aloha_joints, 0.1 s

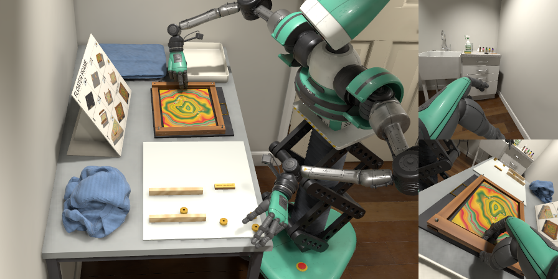R joints 72 93 -90 75 135 -75 -99, 331 -544 41, -13 1 -99, 37 93 -4, 19, tips 15 29 125, 24 63 126, 6 64 126, -10 43 56, -22 42 51. L joints 88 74 -104 123 4 -82 153, 550 354 152, 74 -1 -67, -28 -91 -30, 96, tips 15 12 123, 24 -106 124, 6 -106 126, -10 -40 67, -21 -39 59. Torso joints 236. Base. Camera 1194 1163 1300, -40 -67 -63, -88 46 7
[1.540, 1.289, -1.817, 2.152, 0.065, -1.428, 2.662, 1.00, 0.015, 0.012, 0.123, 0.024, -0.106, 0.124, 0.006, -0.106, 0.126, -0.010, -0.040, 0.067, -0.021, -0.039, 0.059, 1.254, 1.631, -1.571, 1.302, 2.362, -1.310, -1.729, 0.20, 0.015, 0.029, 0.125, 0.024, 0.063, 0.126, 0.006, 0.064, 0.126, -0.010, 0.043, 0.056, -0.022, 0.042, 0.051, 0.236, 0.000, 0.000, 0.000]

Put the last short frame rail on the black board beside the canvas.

[1.540, 1.289, -1.817, 2.152, 0.065, -1.428, 2.662, 1.00, 0.015, 0.012, 0.123, 0.024, -0.106, 0.124, 0.006, -0.107, 0.126, -0.010, -0.040, 0.067, -0.021, -0.039, 0.060, 1.253, 1.629, -1.574, 1.284, 2.391, -1.326, -1.750, 0.04, 0.017, 0.045, 0.120, 0.023, 0.052, 0.123, 0.006, 0.058, 0.124, -0.010, 0.043, 0.056, -0.021, 0.041, 0.052, 0.236, 0.000, 0.000, 0.000]
